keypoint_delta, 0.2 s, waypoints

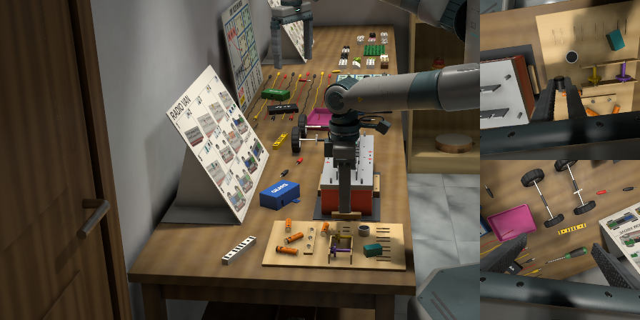R 132 502 2116, 0 100 0, -70 0 -71, 128. L 199 694 1476, -1 100 1, -16 1 -99, 19. Base. Camera 760, -2 36 93, 100 6 0

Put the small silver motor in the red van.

R500500500500500501500500501 L508445538504499519498499482 B500500500
